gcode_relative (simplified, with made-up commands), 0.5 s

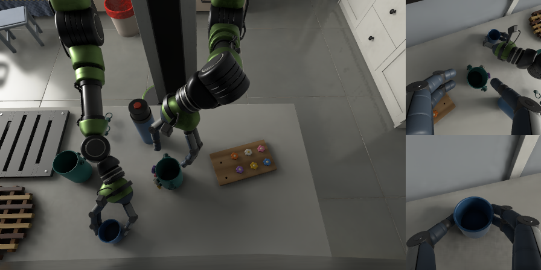R 730 -123 788, 84 -16 -53, -18 -98 0, 54, tips 0 -35 144, 12 36 146, -12 36 146. L 570 60 971, 45 -23 -87, -45 -89 0, 63, tips 0 40 145, 12 -39 147, -12 -40 147. Base. Camera 789 123 1501, -45 2 -89, 2 100 2

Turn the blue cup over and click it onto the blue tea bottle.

T1 G91 G1 X-8.8 Y10.0 Z40.4 A-24.4 B-9.1 C15.3 S38.5
T1 M100 (thumb) 0.0 1.5 -1.2
T1 M100 (index) 0.0 -1.5 -1.1
T1 M100 (middle) 0.0 -1.4 -1.0
T2 G91 G1 X0.0 Y0.0 Z0.0 A0.0 B0.0 C0.0 S62.9
